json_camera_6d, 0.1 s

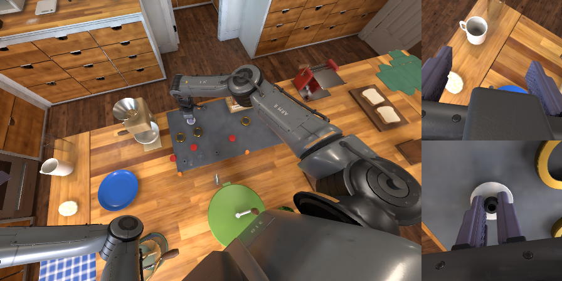R -120 -127 844, 0 36 93, 10 93 -36, 17. L -628 133 383, -45 -25 86, 77 -59 23, 94. Base. Head -39 69. Camera 1688, 0 -36 -93
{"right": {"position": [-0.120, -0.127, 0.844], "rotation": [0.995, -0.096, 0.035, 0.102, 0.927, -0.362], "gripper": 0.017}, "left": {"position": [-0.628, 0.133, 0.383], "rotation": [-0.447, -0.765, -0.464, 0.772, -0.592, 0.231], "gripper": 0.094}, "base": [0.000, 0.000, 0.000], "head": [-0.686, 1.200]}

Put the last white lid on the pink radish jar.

{"right": {"position": [-0.120, -0.129, 0.840], "rotation": [0.995, -0.096, 0.035, 0.102, 0.927, -0.362], "gripper": 0.011}, "left": {"position": [-0.628, 0.133, 0.383], "rotation": [-0.447, -0.765, -0.464, 0.772, -0.592, 0.231], "gripper": 0.094}, "base": [0.000, 0.000, 0.000], "head": [-0.686, 1.200]}
